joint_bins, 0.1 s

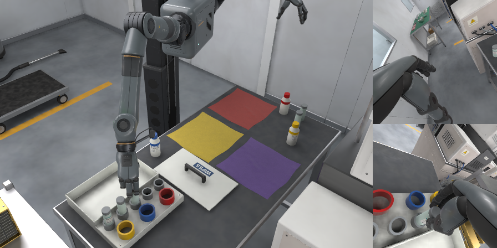R joints 2 123 -82 88 68 7 85, 211 -826 127, -4 0 -100, 51 -86 -2, 21, tips 17 28 123, 25 65 125, 6 65 124, -14 42 57. L joints 57 114 -38 141 89 -63 57, 478 267 360, -1 -1 -100, -100 0 1, 96, tips 17 13 122, 29 -106 123, 6 -107 125, -18 -107 121. Torso joints 689. Base. Camera 700 -1469 1039, -32 71 -63, 91 41 0

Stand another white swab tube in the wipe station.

132 127 125 128 131 127 123 15 128 128 128 128 128 128 128 128 128 128 128 128 128 128 128 128 128 128 128 255 128 128 128 128 128 128 128 128 128 128 128 128 128 128 128 128
